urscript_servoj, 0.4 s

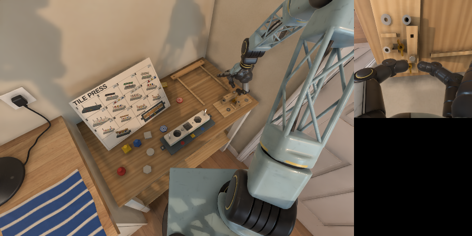R joints 20 38 12 109 -14 33 -29, 678 -117 879, 1 0 -100, 87 50 1, 16, tips 0 -21 158, 30 125 157, 0 19 161, -30 124 157. Torso joints 510. Base. Head 1 59. Camera 8 205 1646, 52 1 -85, 2 -100 0
servoj([0.3549, 0.6691, 0.2140, 1.9092, -0.2407, 0.5758, -0.5076])
rq_move(228)
set_thumb([0.000, -0.021, 0.158])
set_index([0.030, 0.125, 0.157])
set_middle([0.000, 0.019, 0.161])
set_ring([-0.030, 0.124, 0.157])
set_torso([0.510])
set_base([0.000, 0.000, 0.0000])
set_head([0.0225, 1.0242])

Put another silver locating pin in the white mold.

servoj([0.3485, 0.6868, 0.2076, 1.9088, -0.2456, 0.5581, -0.5021])
set_middle([0.000, 0.019, 0.160])
set_base([0.000, 0.000, 0.0001])
